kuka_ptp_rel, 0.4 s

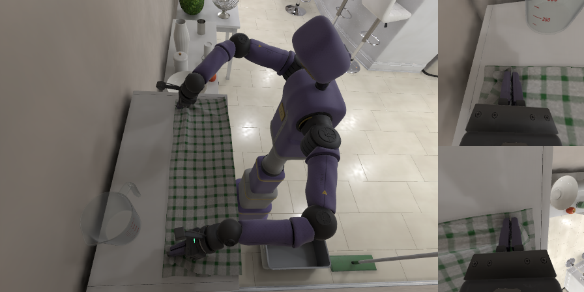R joints 106 16 -113 74 -96 77 54, 475 -88 1342, 36 -24 -90, 2 -97 26, 2. L joints 91 81 -100 84 -116 29 14, 453 442 1342, 80 17 -57, 2 -97 -26, 2. Torso joints 703. Camera 390 511 2027, -9 -51 -85, -100 3 8

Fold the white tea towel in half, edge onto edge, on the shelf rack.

R: PTP_REL {A1 -2.37, A2 10.31, A3 4.51, A4 4.43, A5 3.40, A6 -8.05, A7 -2.60}
R: GRIP(0.0)
L: PTP_REL {A1 -3.23, A2 -1.74, A3 2.71, A4 -12.09, A5 36.80, A6 -0.98, A7 -26.44}
L: GRIP(0.0)
